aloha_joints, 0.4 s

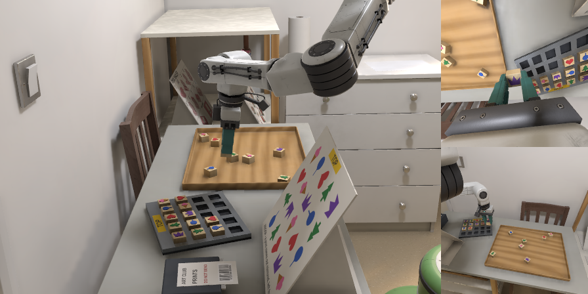R joints -71 68 106 113 -61 -78 -51, 703 44 155, 11 -6 -99, -9 99 -7, 29. Torso joints 532. Base. Camera 611 1366 660, 8 -93 -36, -100 -7 -3
[-1.246, 1.193, 1.848, 1.971, -1.072, -1.361, -0.896, 0.31, 0.532, 0.000, 0.000, 0.000]

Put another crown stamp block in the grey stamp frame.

[-1.306, 1.127, 1.840, 1.660, -1.089, -1.195, -0.745, 0.00, 0.532, 0.000, 0.000, 0.000]
